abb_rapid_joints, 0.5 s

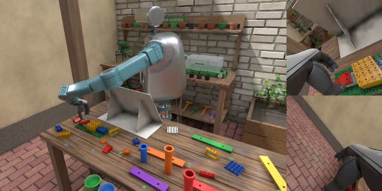R joints -49 19 92 120 86 -83 -28, 98 -581 218, 0 0 -100, 97 -26 0, 96, tips 15 -12 123, 21 106 124, 4 106 125. L joints 75 50 -84 61 121 -75 -100, 499 328 85, -1 0 -100, 17 99 0, 43, tips 15 -18 124, 24 -76 125, 6 -76 125. Torso joints 293. Base. Camera 34 1312 654, 8 -91 -40, -100 -8 -2
T_ROB_R: MoveAbsJ [-49.0,18.6,91.8,120.5,86.0,-83.5,-28.4], vmax, fine, tool0;
T_ROB_R: g_MoveTo 96.0;
T_ROB_R: Set_thumb [15.0,-12.0,123.1];
T_ROB_R: Set_index [21.2,105.6,124.2];
T_ROB_R: Set_middle [4.0,106.3,125.3];
T_ROB_L: MoveAbsJ [74.6,50.0,-84.3,61.0,121.3,-75.2,-99.5], vmax, fine, tool0;
T_ROB_L: g_MoveTo 43.0;
T_ROB_L: Set_thumb [14.6,-17.9,124.0];
T_ROB_L: Set_index [23.7,-76.2,125.3];
T_ROB_L: Set_middle [6.4,-75.8,125.3];
Set_torso [292.8];
Set_base [0.0,0.0,0.0];

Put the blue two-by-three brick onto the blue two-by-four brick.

T_ROB_R: MoveAbsJ [-49.1,18.6,91.9,120.5,86.1,-83.5,-28.3], vmax, fine, tool0;
T_ROB_L: MoveAbsJ [75.6,55.6,-85.4,68.2,122.2,-60.7,-80.0], vmax, fine, tool0;
T_ROB_L: g_MoveTo 43.5;
T_ROB_L: Set_thumb [14.7,-17.6,123.9];
T_ROB_L: Set_index [23.7,-76.5,125.2];
T_ROB_L: Set_middle [6.4,-76.0,125.6];
Set_base [-0.1,0.0,0.0];
